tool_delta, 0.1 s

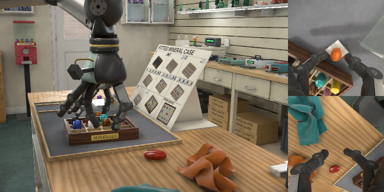R -79 199 661, 0 100 0, -88 0 48, 31, tips 0 -25 145, 23 103 129, 0 24 146, -23 103 129. L -158 301 1106, -6 100 -6, 68 8 73, 35, tips 0 27 145, 23 -103 129, 0 -26 147, -23 -103 129. Base. Camera 345, 0 21 98, 100 -1 0

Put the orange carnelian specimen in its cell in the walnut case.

R500500500500500500501t500499500i500500500m500501501r500500500 L500500500500500500495t500496500i500500500m500505500r500500500 B500500500
